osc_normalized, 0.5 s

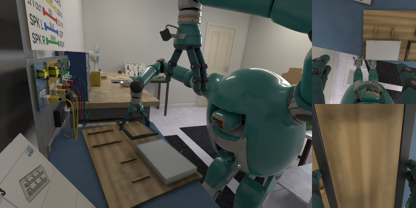R 391 -398 47, 0 -1 -100, -100 -3 0, 126, tips 0 -87 138, 12 86 140, -12 86 140. L 437 44 381, 0 0 -100, 0 -100 0, 126, tips 0 75 145, 12 -74 147, -12 -74 147. Base. Camera 732 414 445, -48 -83 -28, -87 48 7

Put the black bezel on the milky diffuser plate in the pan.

[-0.020, 0.575, 0.125, 0.000, 0.000, 0.000, -1.00, 0.000, 0.000, 0.000, 0.000, 0.000, 0.000, 0.000, 0.000, 0.000, 0.000, 0.000, 0.000, 0.000, 0.000, 0.000, -1.00, 0.000, 0.000, 0.000, 0.000, 0.000, 0.000, 0.000, 0.000, 0.000, 0.000, 0.000, 0.000]
